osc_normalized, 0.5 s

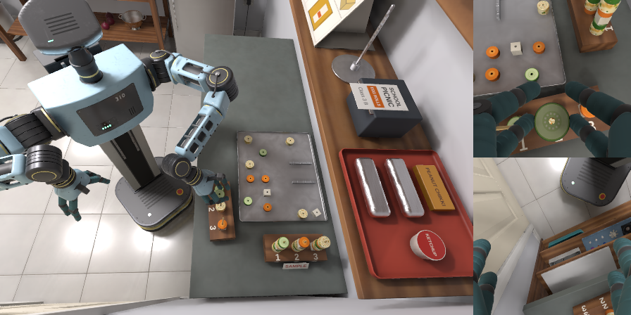R 302 -220 273, 0 0 -100, -39 92 0, 112, tips 19 -66 131, 19 66 131, -19 66 131, -19 -66 131. L 552 118 209, 49 42 -77, 64 -76 0, 22, tips 19 19 130, 19 -19 130, -19 -24 131, -19 24 131. Base. Camera 765 -105 1027, -31 38 -87, 68 73 8

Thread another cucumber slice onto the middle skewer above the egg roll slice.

[0.000, 0.000, 0.000, 0.000, 0.000, 0.000, -1.00, 0.000, 0.000, 0.000, 0.000, 0.000, 0.000, 0.000, 0.000, 0.000, 0.000, 0.000, 0.000, 0.009, 0.003, -0.193, 0.000, 0.000, 0.000, 0.61, 0.000, 0.000, 0.000, 0.000, 0.000, 0.000, 0.000, 0.000, 0.000, 0.000, 0.000, 0.000, 0.000, 0.000, 0.000]
